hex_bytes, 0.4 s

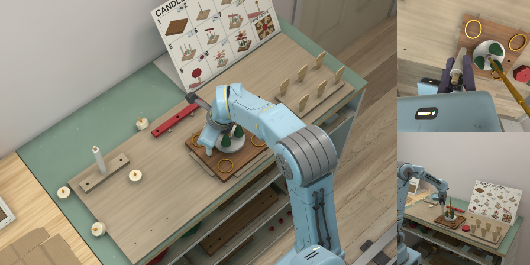R -29 1250 807, -31 94 15, 40 -1 92, 16. Base. Camera 1400, -4 84 54, 100 5 0

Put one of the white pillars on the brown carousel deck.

7F980081B800800800FFF800800800
